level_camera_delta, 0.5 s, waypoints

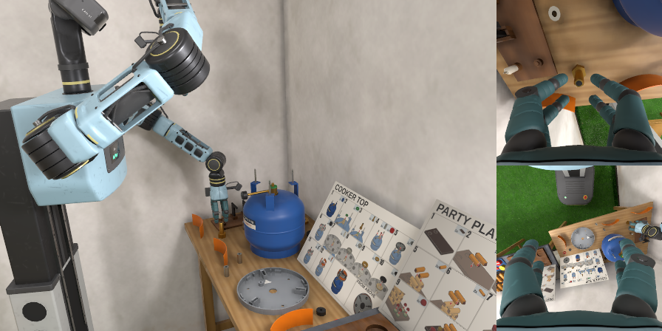R -180 128 1051, 0 100 0, -9 0 100, 112, tips 19 -66 131, 19 66 131, -19 66 131, -19 -66 131. L -144 679 1473, 0 100 0, 21 0 -98, 31, tips 19 23 131, 19 -24 131, -19 -24 131, -19 23 131. Base. Camera 1466, -2 31 95, 100 5 0

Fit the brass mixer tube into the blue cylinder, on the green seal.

R500500500500500500500 L500549501500469500497t500499500i500501500m500501500r500500500 B499500500
